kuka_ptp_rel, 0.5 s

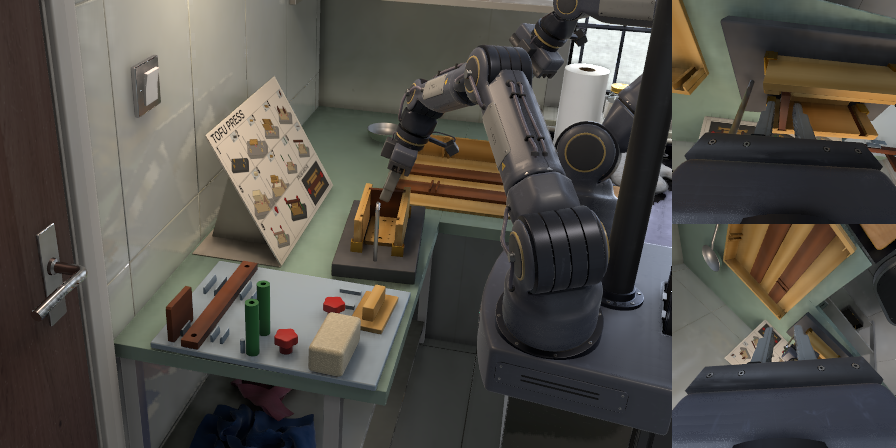R joints 3 -39 -22 123 -30 54 -77, 251 -433 1114, 50 -16 -85, -68 54 -50, 29. L joints -62 79 -17 53 -14 59 75, 454 -269 897, 31 7 -95, -21 98 0, 25. Torso joints 525. Base. Camera 2 1231 1598, 32 -84 -45, -93 -37 3

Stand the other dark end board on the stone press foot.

L: PTP_REL {A1 1.67, A2 -5.50, A3 -2.05, A4 1.47, A5 1.37, A6 6.36, A7 2.98}
L: GRIP(32.4)
